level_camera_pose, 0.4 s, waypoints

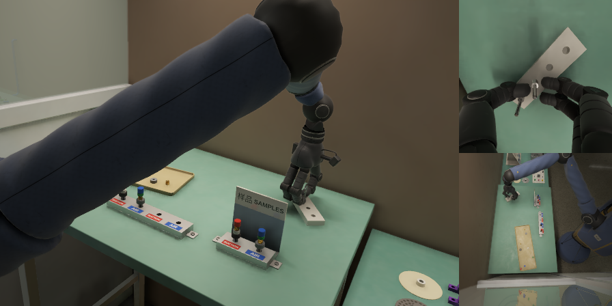R 246 481 901, 0 100 0, -68 0 -73, 16, tips 0 -20 158, 15 19 160, -15 18 160. Base. Camera 501, 3 37 93, 100 -9 0
R562620475500600500432500427016t500500500i500500500m500500500 B500500500

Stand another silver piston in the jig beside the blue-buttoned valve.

R562620475500600500432500427007t500505501i500495500m500496501
